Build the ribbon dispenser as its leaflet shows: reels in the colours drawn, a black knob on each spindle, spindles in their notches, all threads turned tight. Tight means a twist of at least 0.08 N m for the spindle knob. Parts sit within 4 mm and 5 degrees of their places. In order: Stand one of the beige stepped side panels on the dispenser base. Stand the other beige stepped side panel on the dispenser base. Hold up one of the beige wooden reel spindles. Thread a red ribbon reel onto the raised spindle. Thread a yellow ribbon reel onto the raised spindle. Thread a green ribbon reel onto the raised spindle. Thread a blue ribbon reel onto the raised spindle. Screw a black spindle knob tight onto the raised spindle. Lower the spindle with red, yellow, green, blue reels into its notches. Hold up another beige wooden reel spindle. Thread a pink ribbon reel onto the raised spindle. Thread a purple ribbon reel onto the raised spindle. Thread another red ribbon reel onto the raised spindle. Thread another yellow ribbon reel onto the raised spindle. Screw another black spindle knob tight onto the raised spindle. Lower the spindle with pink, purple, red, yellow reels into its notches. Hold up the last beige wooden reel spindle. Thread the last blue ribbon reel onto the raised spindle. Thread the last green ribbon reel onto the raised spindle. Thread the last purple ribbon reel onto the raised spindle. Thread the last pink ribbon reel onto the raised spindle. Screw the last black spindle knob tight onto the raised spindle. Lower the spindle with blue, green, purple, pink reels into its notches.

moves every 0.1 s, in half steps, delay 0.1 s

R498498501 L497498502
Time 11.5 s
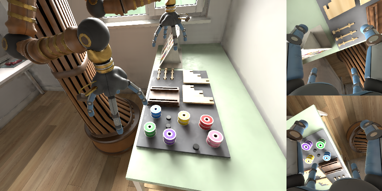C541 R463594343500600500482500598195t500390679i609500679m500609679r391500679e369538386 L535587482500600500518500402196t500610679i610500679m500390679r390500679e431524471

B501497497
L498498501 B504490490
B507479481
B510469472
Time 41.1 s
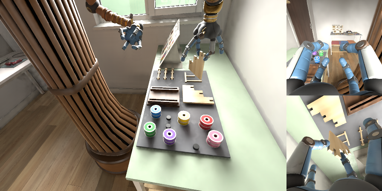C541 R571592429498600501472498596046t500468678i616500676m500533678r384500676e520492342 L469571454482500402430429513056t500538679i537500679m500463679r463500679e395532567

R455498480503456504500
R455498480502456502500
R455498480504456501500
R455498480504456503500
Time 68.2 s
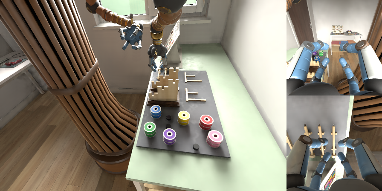C541 R512627466500600499444501583046t500464678i529500679m500529679r470500679e517509374 L469571454482500402430429513056t500538679i537500679m500463679r463500679e395533567

Rt500500499i497500499m500497499r503500499
Rt500503498i492500496m500492496r509500496
Rt500504500i499500500m500499500r501500500
Rt500503500i498500499m500497499r502500499
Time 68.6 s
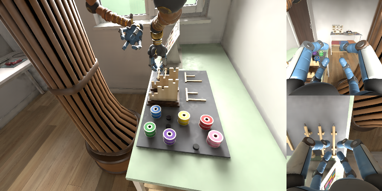C541 R512627466500600499444501583034t500470677i523500677m500523677r477500677e517509374 L469571454482500402430429513056t500538679i537500679m500463679r463500679e395533567

Rt500503499i495500498m500495498r504500498
Rt500500501i502500501m500502501r498500501
Rt500500501i501500501m500501501r499500501
Rt500502499i498500499m500498499r502500499
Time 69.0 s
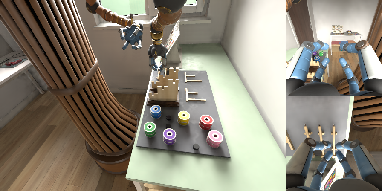C541 R512627466500600499444501583028t500474678i522500677m500521677r478500677e517509374 L469571454482500402430429513056t500538679i537500679m500463679r463500679e395533567

Rt500501500i503500501m500503501r498500501
hold
Rr496500502
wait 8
R500498498
hold
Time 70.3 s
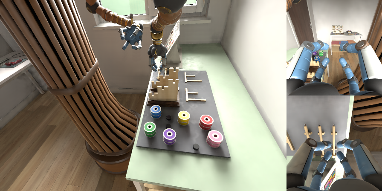C541 R513627466500600499444501583032t500474678i526500678m500525679r474500679e517509374 L469571454482500402430429513056t500538679i537500679m500463679r463500679e395533567

hold
hold
R498520498
R500542498
R498546498
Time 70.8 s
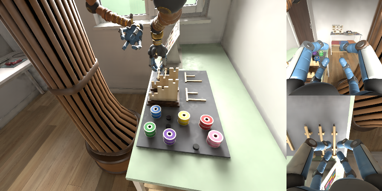C541 R513630466500600499444501583032t500474678i526500678m500525679r474500679e516512375 L469571454482500402430429513056t500538679i537500679m500463679r463500679e395533567

R500538498
R498530498e491512511
R498522498
hold
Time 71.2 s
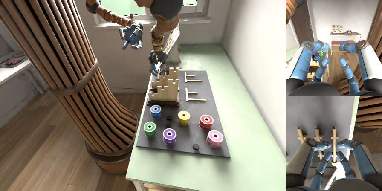C541 R513639466500600499444501583032t500474678i526500678m500525679r474500679e513515377 L469571454482500402430429513056t500538679i537500679m500463679r463500679e395533567

R498502498
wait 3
Rt500504500i496500500m500495500r504500500
hold
Rt500504500i496500500m500495500r505500500
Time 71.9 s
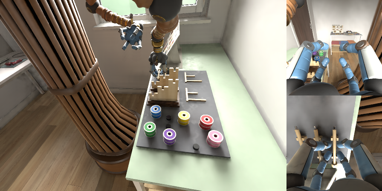C541 R513640466500600499444501583028t500476679i524500679m500524679r476500679e513516377 L469571454482500402430429513056t500538679i537500679m500463679r463500679e395533567

Rt500504500i495500500m500495500r505500500
Rt500504500m500495500r505500500
Rt500504500i495500500m500499500r505500500
Rt500504500i499500500r505500500
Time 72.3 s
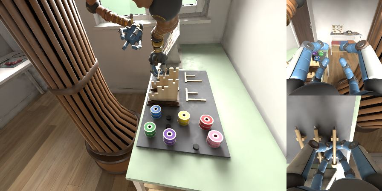C541 R513640466500600499444501583019t500481679i520500679m500519680r481500679e513516377 L469571454482500402430429513056t500538679i537500679m500463679r463500679e395533567

Rt500501499i497500498m500495497r503500498
Rt500501499i496499498m500493497r504501498
R498498498i496499498r502501498
R498492498t500501499m499496498
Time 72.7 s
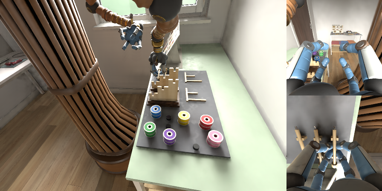C541 R513640466500600499444501583016t500482678i518501679m501518679r483499679e513516377 L469571454482500402430429513056t500538679i537500679m500463679r463500679e395533567

R498480498m498497499
R498458498
R497436494i498498499r502502499
R497414490e525452475
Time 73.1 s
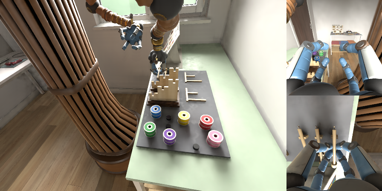C541 R513633466501600500444501583016t500482678i518501678m501517679r483499679e516512374 L469571454482500402430429513056t500538679i537500679m500463679r463500679e395533567

R496396484e530440470
R495386480e528438466
R493384481e524438467
R495384476e522436465
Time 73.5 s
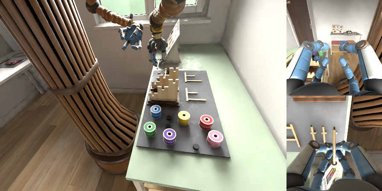C541 R512610463501600500444501583016t500482678i518500678m501517679r483499679e522498366 L469571454482500402430429513056t500538679i537500679m500463679r463500679e395532567

R496390466e519436459
R496398454e513440448
R496408438i498498499m497497499r503503499e506446435
R496420424e500444423 L515496492
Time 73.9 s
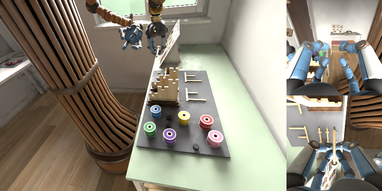C541 R512587455501600500444501583016t500482678i518500678m501517679r483499679e524485353 L469571454482500402430429513056t500538679i537500679m500463679r463500679e395533567

R497436412 L546490482
R500446405 L575484472
R501452401 L594482465e584546483
R501456401 L602480464500500500500e594546478
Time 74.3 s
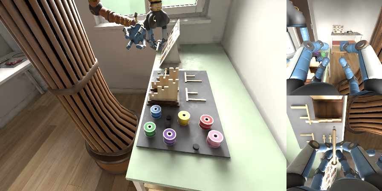C541 R512573435501600500444500583016t500482678i518500678m501517679r483499679e521475332 L481569450482500402431429513056t500538679i537500679m500463679r463500679e408541564

R499456401 L604480464e593546468
R496458408 L600480463e588544462
R495464418 L594482464e584538461
R497476444 L580488467e573532460
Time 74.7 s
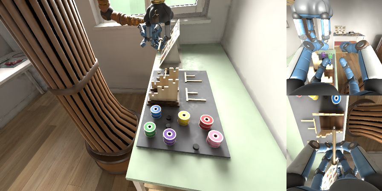C541 R512564415501600500444500583016t500482678i518500678m501517679r483499679e512466313 L504564442480500402431429514056t500538679i537500679m500463679r463500679e428550557

R499488474 L565494469e558524464
L542498478
L517500492
hold
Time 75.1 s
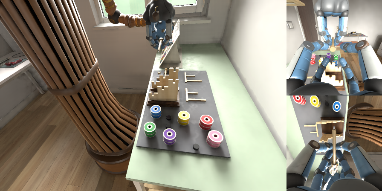C541 R512562410500600500444500583016t500482678i518500678m501517679r483499679e510464310 L517563436481500402431429514056t500538679i537500679m500463679r463500679e437553551

L496498501
hold
R498500498
hold
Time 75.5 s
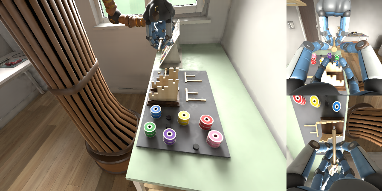C541 R512562410500600499444501583016t500482678i518500678m501517679r483499679e510464310 L517563436482500402431429513056t500538679i537500679m500463679r463500679e436553551

hold
R498500500
hold
R498500498
hold
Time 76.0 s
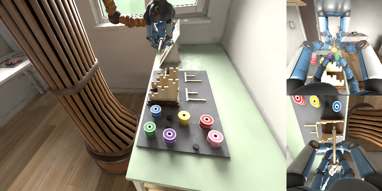C541 R512562410500600499444501583016t500482678i518500678m501517679r483499679e510464310 L517563436482500402431429513056t500538679i537500679m500463679r463500679e436553551

L497498496t500497500i497500500m500503500r503500500
L494500485498500500500t500495500i495500500m500505500r505500500
L493500475t500495500i494500500m500506500r505500500
L492500471496500501500t500495500i494500500m500506500r506500500
L492498473t500495500i494500500m500506500r506500500
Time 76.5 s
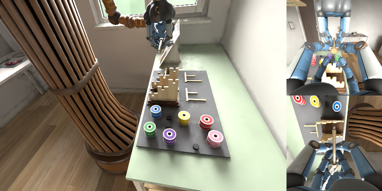C541 R512562410500600499444501583016t500482678i518500678m501517679r483499679e510464310 L516563433482499402431429514046t500533679i533500679m500467679r467500679e436555549

L495498478t500495500i494500500m500506500r506500500
L496498486t500495500i494500500m500506500r506500500
L495498493t500495500i494500500m500506500r506500500
Lt500495500i494500500m500506500r506500500
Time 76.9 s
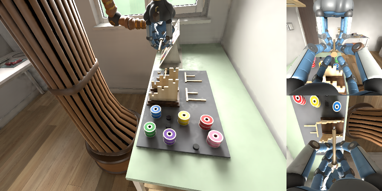C541 R512562410500600499444501583016t500482678i518500678m501517679r483499679e510464310 L516563429482497402431429515033t500526679i526500679m500474679r474500679e437556547

Lt500495500i494500499m500506499r506500499
Lt500495500i494500499m500506499r506500499
Lt500495500i494500500m500506500r506500500
Lt500495500i499500500m500501500r505500500
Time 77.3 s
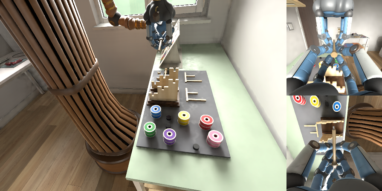C541 R512562410500600499444501583016t500482678i518500678m501517679r483499679e510464310 L515563428482497402431429515021t500520679i520500679m500480679r480500679e437556547

Lt500497499i496500498m500504498r504500498
Lt500492495i486500492m500514492r513500492
Lt500487492i478500487m500522487r520500487
Lt500490493i482500490m500518490r516500490
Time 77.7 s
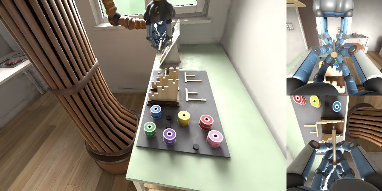C541 R512562410500600499444501583016t500482678i518500678m501517679r483499679e510464310 L515563428482497402431429515017t500518679i519500679m500482679r482500679e437556547

Lt500490494i483500490m500516490
Lm500516491
hold
hold
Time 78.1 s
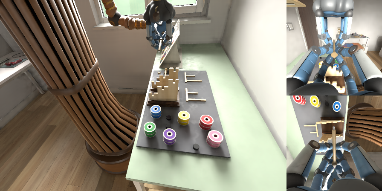C541 R512562410500600499444501583016t500482678i518500678m501517679r483500679e510464310 L515563428482497402431429515017t500518678i518500678m500482678r482500678e437556547

hold
Lt500489494i483500490m501517490r517499490
L498500502i482500490
Lm501518490r518499490
Lt500488493i481500489m501518489r518499489
Lm501519489r519499489
Ri499498499r503501497
Rm498498499r503501498 Lt500487493i480500488m501520488r520499488
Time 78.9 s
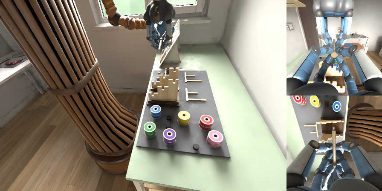C541 R512562410500600499444501583016t500482678i518500678m500517679r483500679e510464310 L516563429482497402431429515016t500518678i518500678m500482678r482500678e437556547

Rt500501500i500499500m500499500r501500500 Li479500488
Rt500499500i501500500m500501500r500500501 Li479500487m501521487r521499487
Rt500498500i502500500m500502500r499500500
Rt500497500i502500500m500502500r498500500 Lt500486492i478500487m501522487r522499487
Rt500497500i503500500m500503500r497500500
